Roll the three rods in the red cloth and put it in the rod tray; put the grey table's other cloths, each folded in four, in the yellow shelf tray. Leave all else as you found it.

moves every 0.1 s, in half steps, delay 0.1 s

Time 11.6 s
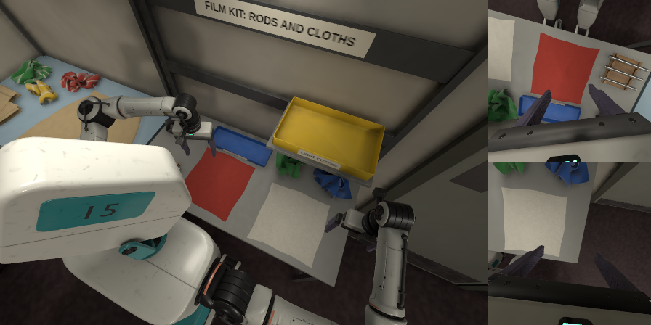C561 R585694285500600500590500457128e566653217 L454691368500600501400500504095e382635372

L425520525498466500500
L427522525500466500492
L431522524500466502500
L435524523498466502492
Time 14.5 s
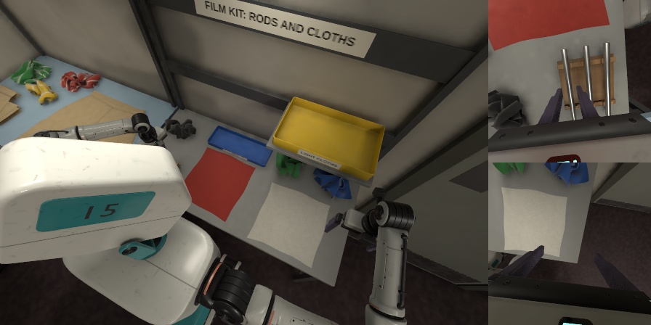C561 R585694285500600500590500457128e566653217 L400735389500600499448500414036e333656356

L500518500
L502522500
L502518500e501500504
L500512500e500498502
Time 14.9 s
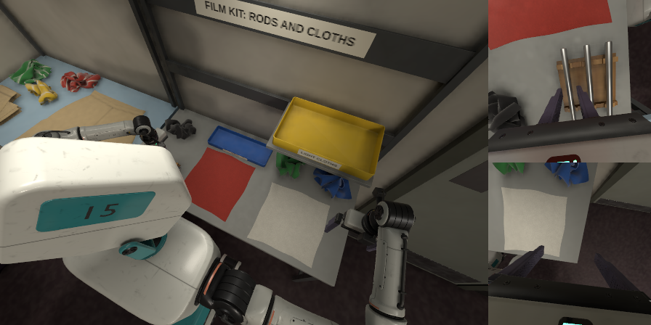C561 R585694285500600500590500457128e566653217 L400738389500600500448500414036e334657356

Le498498500
hold
L500498500500500500464
hold
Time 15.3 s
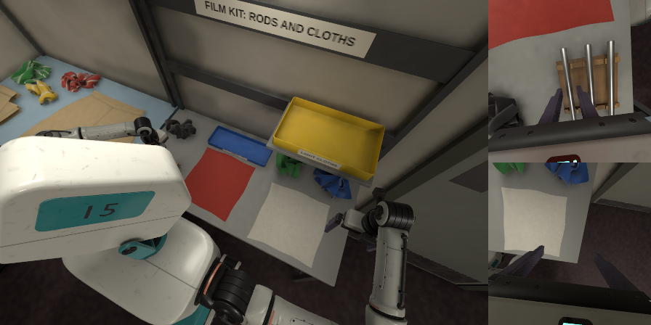C561 R585694285500600500590500457128e566652217 L400740389500600500448500414036e334656357

L500500500
hold
hold
hold
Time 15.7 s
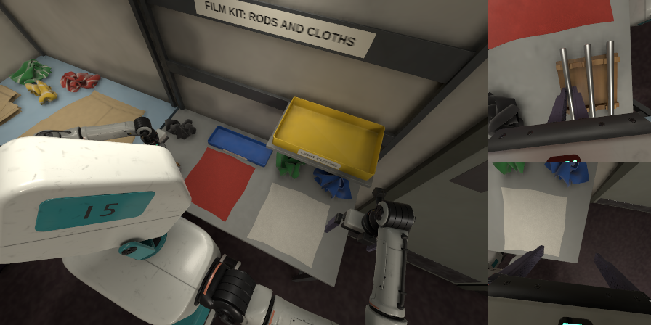C561 R585694285500600500590500457128e566652217 L400740389500600500448500414014e334656357

hold
hold
L500484500
L500468500
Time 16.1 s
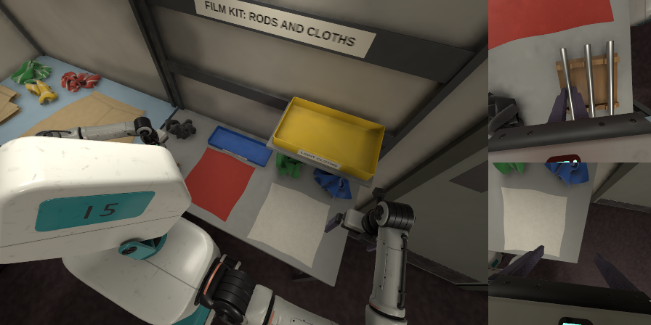C561 R585694285500600500590500457128e566652217 L400740389499600500448500414014e334656357

L500462500
L502464500
L500470500
L502474500
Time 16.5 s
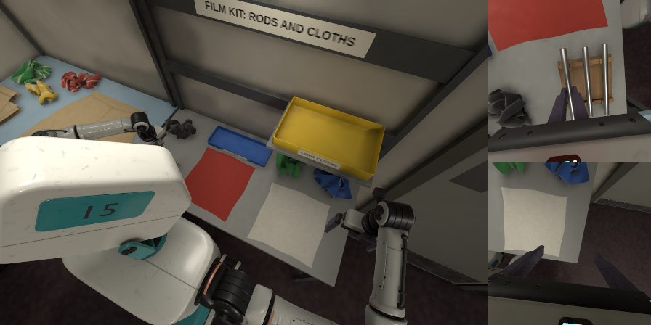C561 R585694285500600500590500457128e566652217 L400732389500600501448500415014e333655356

L516476499
L534478497
L556480495
L578482493e555482540
